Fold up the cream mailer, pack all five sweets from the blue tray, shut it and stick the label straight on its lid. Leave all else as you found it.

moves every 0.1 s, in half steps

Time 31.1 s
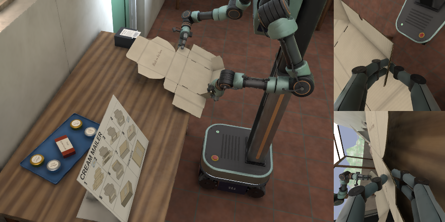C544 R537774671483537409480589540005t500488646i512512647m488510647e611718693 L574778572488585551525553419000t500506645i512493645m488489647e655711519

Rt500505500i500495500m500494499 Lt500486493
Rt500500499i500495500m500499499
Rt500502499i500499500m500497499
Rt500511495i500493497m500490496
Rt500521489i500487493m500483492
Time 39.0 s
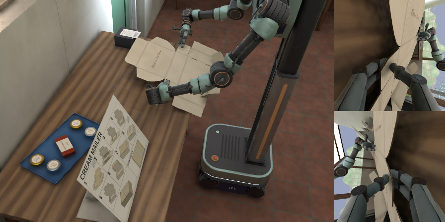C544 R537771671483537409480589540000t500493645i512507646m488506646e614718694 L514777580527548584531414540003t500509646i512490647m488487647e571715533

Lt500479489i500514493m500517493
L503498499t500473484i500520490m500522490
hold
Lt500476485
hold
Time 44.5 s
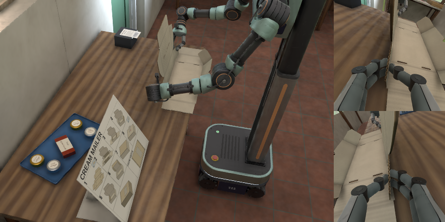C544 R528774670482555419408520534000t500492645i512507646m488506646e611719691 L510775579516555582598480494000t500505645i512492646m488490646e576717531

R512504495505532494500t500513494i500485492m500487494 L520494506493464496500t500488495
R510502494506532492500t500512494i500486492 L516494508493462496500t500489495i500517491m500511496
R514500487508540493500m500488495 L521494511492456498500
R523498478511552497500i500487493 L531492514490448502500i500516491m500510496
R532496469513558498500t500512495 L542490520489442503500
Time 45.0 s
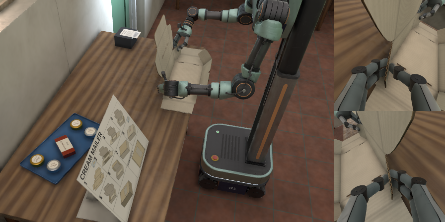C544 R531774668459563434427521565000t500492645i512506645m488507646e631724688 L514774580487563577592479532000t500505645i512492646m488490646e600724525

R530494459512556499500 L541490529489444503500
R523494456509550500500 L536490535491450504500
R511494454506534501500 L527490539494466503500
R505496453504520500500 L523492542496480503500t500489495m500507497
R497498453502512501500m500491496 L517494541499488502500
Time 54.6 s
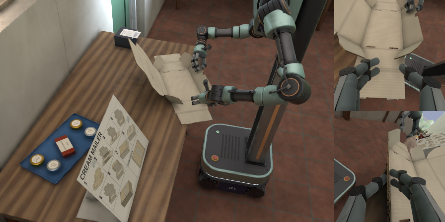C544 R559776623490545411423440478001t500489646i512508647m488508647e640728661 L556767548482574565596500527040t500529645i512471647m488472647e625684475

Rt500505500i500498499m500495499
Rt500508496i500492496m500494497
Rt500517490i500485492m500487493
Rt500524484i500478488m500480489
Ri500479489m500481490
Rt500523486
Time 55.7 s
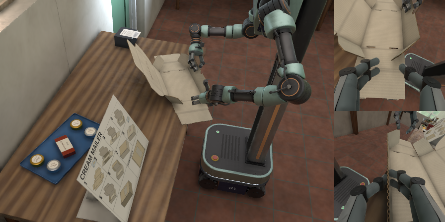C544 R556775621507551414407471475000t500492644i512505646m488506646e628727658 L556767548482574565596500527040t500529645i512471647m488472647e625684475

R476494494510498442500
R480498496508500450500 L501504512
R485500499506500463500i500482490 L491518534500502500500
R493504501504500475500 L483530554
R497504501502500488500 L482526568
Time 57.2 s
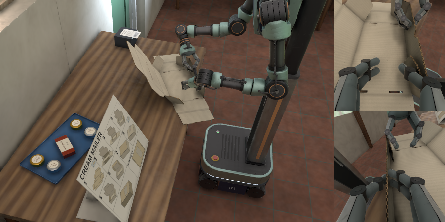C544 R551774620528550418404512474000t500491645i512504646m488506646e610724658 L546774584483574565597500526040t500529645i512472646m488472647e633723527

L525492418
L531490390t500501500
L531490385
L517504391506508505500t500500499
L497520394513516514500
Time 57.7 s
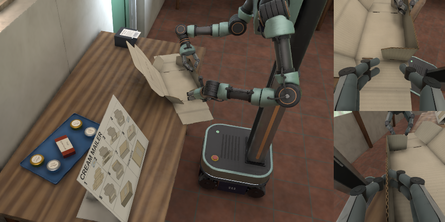C544 R551774620528550418404512474000t500491644i512504646m488506646e610724658 L552773559483573566597501524041t500530646i512472646m488472647e632705493

L485526395518520521500t500499500
Ri500483492 L484522401520518522500
L487516409523514526500
L488512410526512532500
L490508420527508539500
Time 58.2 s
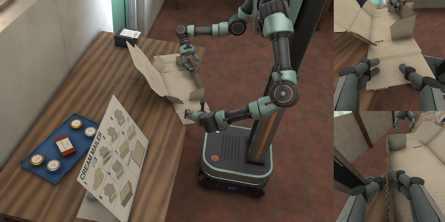C544 R551774620528550418404512474000t500491644i512505646m488506646e610724658 L548779533481555581598518511040t500529646i512472646m488472647e623699484

L491506432529502544500
L492510451529496549500
L492516473525490552500
L492522489520486549500
L495516497512488533500
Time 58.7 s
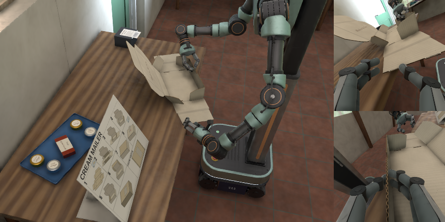C544 R551774620528550418404512474000t500491645i512505646m488506646e610724658 L545781521460522589581553524040t500529646i512472646m488472647e616710495

L499506502505494516500
hold
R504504500500500500500
Lt500502500i500499500m500499500
L506500501t500510500i500490500m500490500
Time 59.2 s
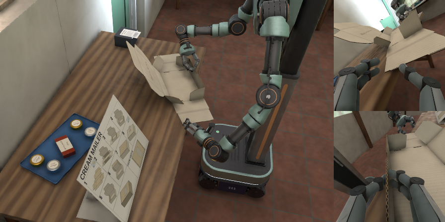C544 R551774620529550418404512474000t500491645i512504646m488506646e610724658 L545782521456517588576559527042t500530646i512471646m488471647e614712497

R506504501 L512498502498498499500t500518500i500482500m500482500
L512498502t500524500i500475500m500475500
L508498502500498500500t500525500i500474500m500473500
R506506501 L495500513t500527500i500473500m500475500
R506506501 L486504531t500516500m500485500
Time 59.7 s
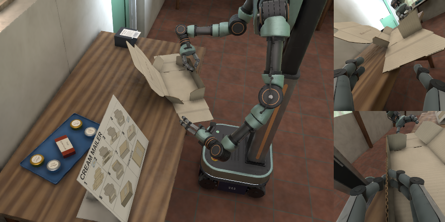C544 R551774620528550418404512474000t500491644i512504646m488507646e610724658 L545783523455517587576558528115t500567647i512434647m488435647e616712497

L480506542t500509500i500489499m500489499
L479506543t500506499
R506506501 L487492529500500496500t500504499
L493472512503500490500t500501499
L496462503506498476500
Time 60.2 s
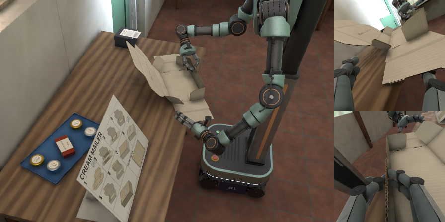C544 R551774620528550418404512474000t500491645i512504646m488507646e611724658 L541781530456518588579554529126t500573645i512428647m488428647e618713498

L492458507510496460500
L489462517514496448500
L488470527515496445500
L488482541516496440500
L487492554516494436500
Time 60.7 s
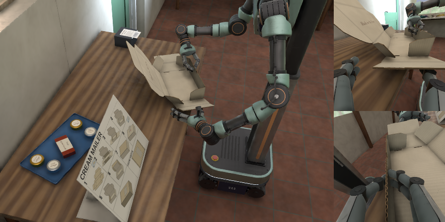C544 R551774620529550418404512474000t500491645i512504646m488507646e610724658 L538774537464528589593507535126t500573645i512428646m488428647e621708493

L491490556515492442500t500500501
L493480548514488453500
L496476541511486463500
L497478544509484471500
L497480544505484478500
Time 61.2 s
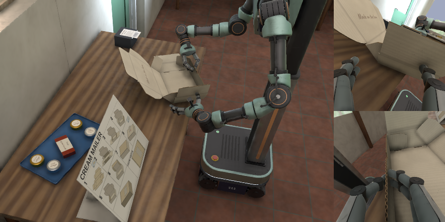C544 R551774620529550418404512474000t500491645i512504646m488507646e611724658 L536770549465531588585470544126t500573646i512428646m488428647e623708494

L496484543500486482500
L498488538499488486500
L498490533497488492500
L498494521499492497500t500499499
hold
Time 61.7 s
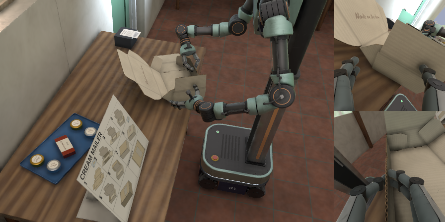C544 R551774620528550418404512474000t500491645i512504646m488507646e610724658 L535768556460535585577463552126t500573645i512428646m488428647e627709496

L495504488504508500500
L487512468509520500500
L475518466512530502500
L466518480515536501500t500499501
L465512497515538501500
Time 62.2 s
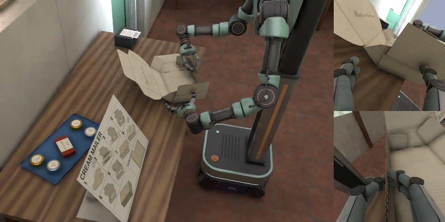C544 R551774620528550418404512474000t500491645i512504646m488507646e611724658 L530771551480526595587460529126t500573645i512428646m488428647e613714500

L468508510516536499500
Rt500524485m500482491 L470506518513536500500
L474500524498544499500
L473496529483556498500
L477492531474556498500
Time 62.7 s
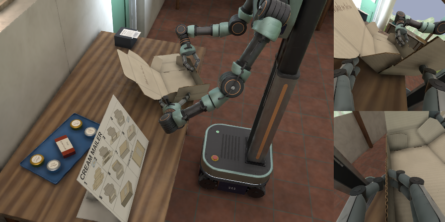C544 R551774620528550418404512474000t500491644i512504646m488507646e611724658 L523772556519525595591458492126t500573645i512428646m488428647e579714516

L480488534469548499500
L490492524475530500500
hold
hold
hold
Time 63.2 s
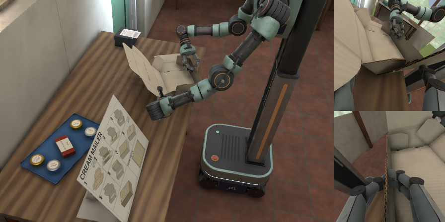C544 R551774620528550418404512474000t500491644i512504646m488507646e611724658 L522771559536537586588456482126t500573646i512428646m488428647e569710523

hold
L512490511520494506500t500497500i500503500m500503500
L522484518538488513500t500489500i500512500m500511500
L524484515531494510500t500488500i500513500m500512500
L519486510513502505500t500490500i500499500m500511500
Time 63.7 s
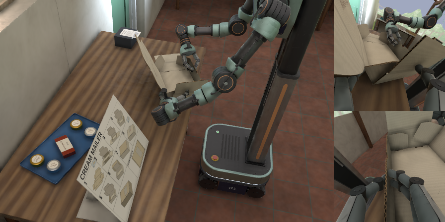C544 R551774620528550418404512474000t500491644i512504646m488507646e611724658 L525769561531522593591465478107t500563646i512437646m488439647e572713522

R504506502 L515488510501510498500t500493500m500504500
L513492509497512496500t500498501i500500501m500499500
L511492508497510492500t500501501i500511501m500504501
L511494508497508492500t500503501
L510494507493508492500t500500501i500509501m500507501
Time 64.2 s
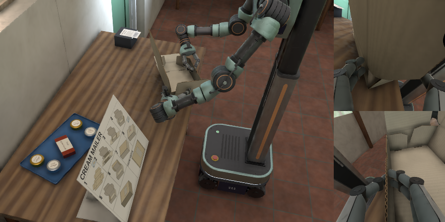C544 R551774620529550418404512474000t500491644i512504646m488507646e611724658 L528767563539522589587461471103t500561647i512441647m488441647e572713523

L507494508495502493500t500498500i500506500m500506500
L506498510516472483500
L507502513535442476500t500497500i500504500m500505500
L505500512525440479500t500496500i500504500m500506500
L504496514502456488500t500496500
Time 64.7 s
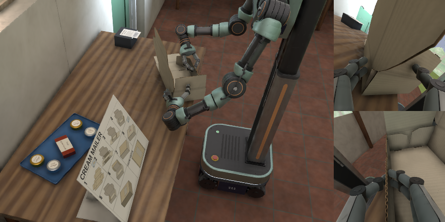C544 R551774620529550418404512474000t500491644i512504646m488507646e611724658 L528767565511506599587450493094t500558647i512447647m488445646e584718520

L502494517490464493500t500496500i500504500m500506501
R502506501 L501496519486466497500t500496500i500504500m500507501
L501498519483468502500t500495500i500504500m500508501
L501502519482470509500t500495500i500504500m500508500
L502504517482472513500t500497500i500502500m500507500
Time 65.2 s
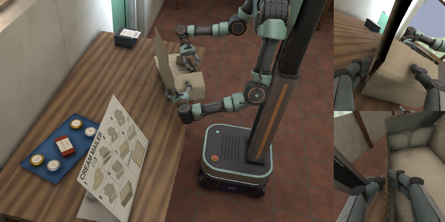C544 R551774620529550418404512474000t500491644i512504646m488507646e610724658 L528767569484519597585453524086t500554646i512453647m488449647e607720512

L501506514481476519500
L502508513483482520500t500499500i500499500m500504500
L503506508490488515500i500501500m500504500
L500504504
Lt500499500
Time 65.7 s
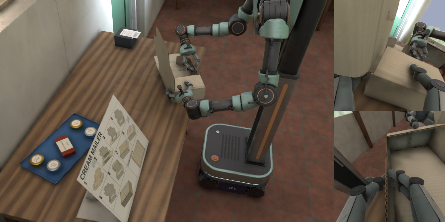C544 R551774620529550418404512474000t500491644i512504646m488507646e610724658 L527768571471525592587465536083t500553646i512453647m488452647e616720511

hold
Lt500499500
L500502500497498501500i500499500
L497508492496490500500t500502500i500496500m500498500
R504506500 L498512483491482500500t500505500i500490500m500491500
R506506501 L508510480486470497500t500506500i500488500m500488500
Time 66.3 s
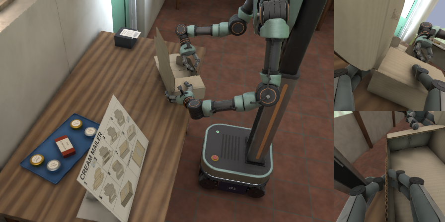C544 R551774620529550418404512474000t500491644i512504646m488507646e610724658 L527770569464528589583466545094t500559645i512447647m488448647e618719510

L519502481480462492500t500504500i500491499m500490500
L527500483476460485500i500495499
L525498486478462482500t500502500
L519498490482470484500
L510498494490482493500
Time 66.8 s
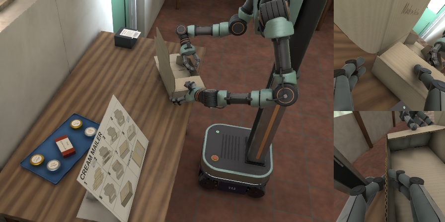C544 R551774620528550418404512474000t500491644i512504646m488507646e611724658 L531770565445548568560466572105t500562645i512440646m488441647e635714505

hold
hold
Lt500499500
L506502501495498493500t500490500i500508500m500507500
L513500500490490481500t500486500i500512500m500511500
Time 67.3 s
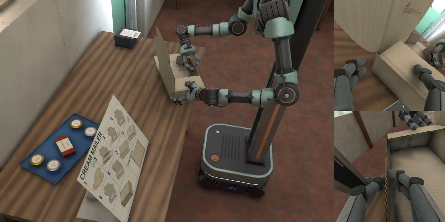C544 R551774620529550418404512474000t500491644i512504646m488507646e611724658 L532770565445551566557465574099t500560645i512444646m488444647e636713505

L519498499485484472500i500512500m500511500
L519498499483480468500t500490500i500512500m500511499
L521500500484478458500i500512500m500511499
L527502501486474441500t500493500i500512500m500512500
L530502500492472430500t500492500i500510500m500511500
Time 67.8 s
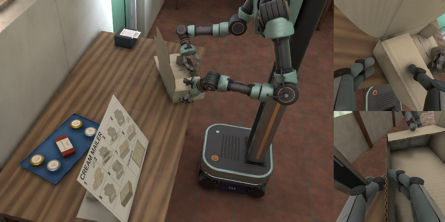C544 R551774620528550418404512474000t500491644i512504646m488507646e611724658 L538770564460578549525457587070t500549645i512462646m488461646e637715508

L532504503501472428500t500490500i500505500m500505500
L533506506511468436500t500489500i500504500m500505500
L536506510517462446500t500488500
R506506501 L530504511518466462500t500496500i500503500m500503500
L518502509512482481500t500491499i500508499m500508499
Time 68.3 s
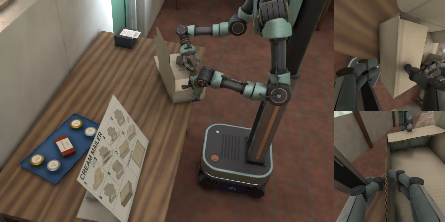C544 R552774620528550418404512474000t500491644i512504646m488507646e611724658 L546771567484584552477446581055t500540645i512468646m488468646e630718510

L505502507506496497500t500489499i500510499m500510499
L499502506505502503500t500492499i500505499m500505499
L497502505505502503500t500494500i500504500m500503500
L498502504504500500500t500497501i500493501m500493501
L498502504504500502500
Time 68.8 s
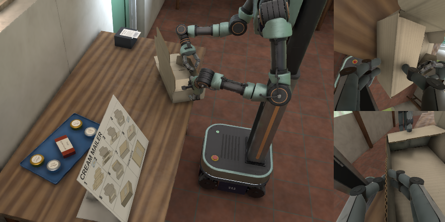C544 R552774620528550418404512474000t500491644i512504646m488507646e611724658 L546770568484581556477442578045t500535645i512473646m488472646e630717509

L495500504t500497501
hold
L495498504
L495498504i500499500m500499500
L495498506
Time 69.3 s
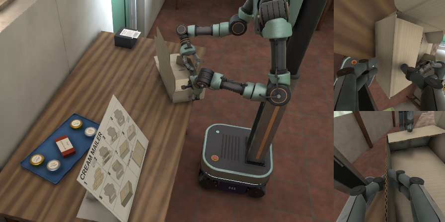C544 R552774620528550418404512474000t500491644i512504646m488507646e611724658 L545770569484581556478441578047t500533646i512468647m488468646e629718510

L495498506
L495498504
L495498504
L497498505t500501500
L495498509
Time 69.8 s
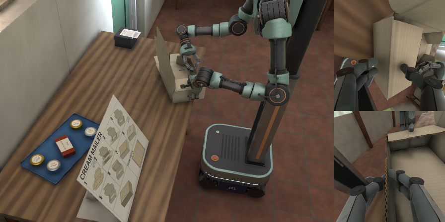C544 R552774620528550418404512474000t500491644i512504646m488507646e611724658 L544769569484581556477441578047t500532646i512468647m488468646e629718511

L493498517
L495500518
L499500511500500500500t500501500
hold
hold
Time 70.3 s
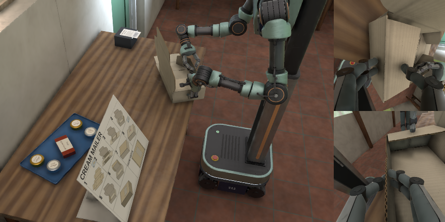C544 R552774620528550418404512474000t500491644i512504646m488507646e611724658 L543769572484581557478441578048t500533645i512468647m488468646e628720515

Rt500525484m500482492 L500502504494500499500
L499504506486500497500t500501501
L498508512471500491500
L497510514455500487500
L497512514451500486500
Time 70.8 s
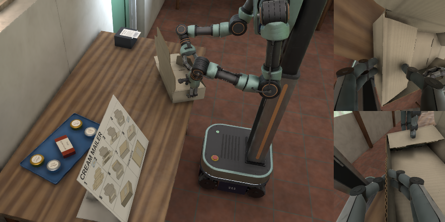C544 R552774620528550418404512474000t500492644i512504646m488507646e611724658 L543771573489593536474462589050t500534646i512468647m488468646e626725531

L499516511459500488500
L499522506469500490500
L500524504479500493500t500499499
L501526503486500497500
L502524501492502498500
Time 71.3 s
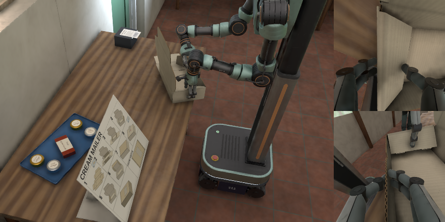C544 R552774620528550418404512474000t500492644i512504646m488507646e611724658 L542777574495598517473483595050t500534645i512467647m488467646e623727552

L503518499
hold
hold
hold
L502504496497500501500t500500501i500505500m500505500
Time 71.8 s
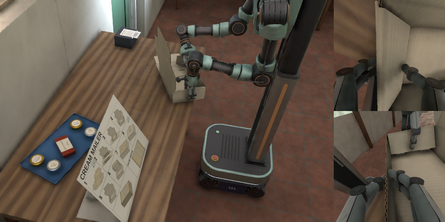C544 R552774620528550418404512474000t500492644i512504646m488507646e611724658 L543778574496599516473484595050t500534645i512467647m488467646e623727553

L501508494496500500500
L502508492495500497500i500505500m500505500
L502508492t500494499m500502500
L504508493496500500500i500503499m500502499
L504510493496500500500t500492498i500503499m500503499
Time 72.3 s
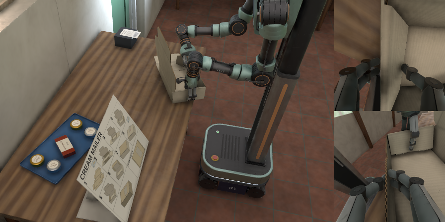C544 R552774620528550418404512474000t500492644i512504646m488507646e611724658 L543780573496599512473488595043t500533645i512473646m488473646e623727553

L504508493496500500500t500493499i500503499m500503499
L503506490496500500500m500503500
L503506490496500500500i500502500
L503506490496500498500t500495499i500503500m500503500
L504508493496500498500t500494499i500504500m500503500
